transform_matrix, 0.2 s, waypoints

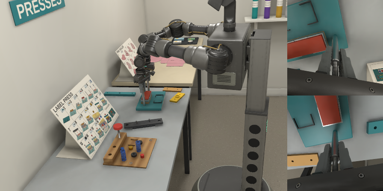R 648 -210 919, 0 0 -100, 97 23 0, 15. L 604 -15 919, 0 0 -100, 27 96 0, 15. Base. Camera -193 1670 1759, 39 -82 -43, -92 -38 -9
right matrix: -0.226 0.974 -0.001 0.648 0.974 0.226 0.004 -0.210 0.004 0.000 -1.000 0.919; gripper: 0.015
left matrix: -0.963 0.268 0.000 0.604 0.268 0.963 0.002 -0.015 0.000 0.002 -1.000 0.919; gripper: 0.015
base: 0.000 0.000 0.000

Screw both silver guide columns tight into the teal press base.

right matrix: 0.308 0.951 0.001 0.649 0.951 -0.308 0.004 -0.211 0.004 0.000 -1.000 0.919; gripper: 0.010
left matrix: -0.694 0.720 0.001 0.604 0.720 0.694 0.002 -0.015 0.001 0.002 -1.000 0.919; gripper: 0.010
